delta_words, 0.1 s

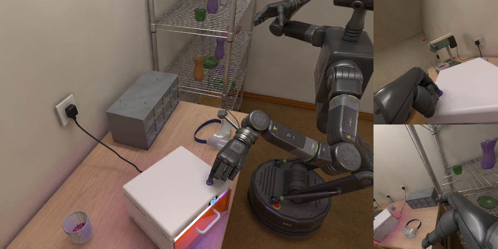R 376 390 1210, -40 51 -76, -89 -2 46, 96, tips 15 -12 123, 21 106 124, 4 106 125, -13 107 122, -28 104 102. L 71 609 483, -47 81 -35, 35 54 76, 0, tips 21 -44 81, 17 -48 125, 6 -44 74, -10 -41 66, -22 -38 60. Camera 1664, 0 64 77, 100 0 0

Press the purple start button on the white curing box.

R right 0 tipaway 0 L down 5 tipaway 0t501500500i500500500m500500500r500500500l500500500
